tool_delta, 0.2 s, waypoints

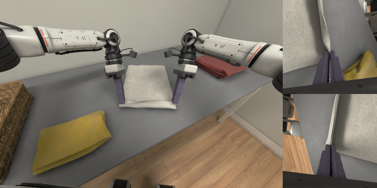R 158 363 311, -15 88 -45, 2 46 89, 2. L -89 363 309, 13 88 -46, -3 -46 -89, 5. Base. Head 6 46. Camera 1185, 0 72 70, 100 0 0

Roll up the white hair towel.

R500509502511500502498 L499494503489500499501 B500500500
